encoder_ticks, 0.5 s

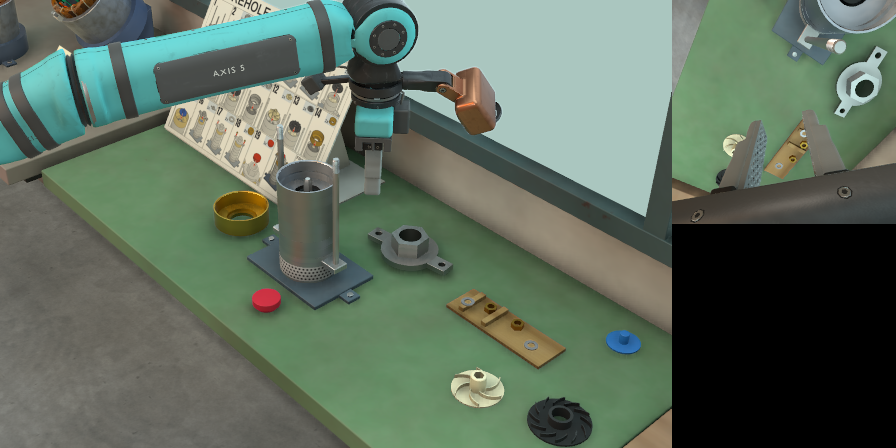R joints 22 26 58 0 97 19, 839 -315 1038, 0 1 -100, 66 75 0, 34. Camera 85 -1229 1779, 50 66 -57, 80 -60 0
2300,2338,2705,2053,3149,2264,34

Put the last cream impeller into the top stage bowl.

2377,2402,2704,2048,3084,2141,34
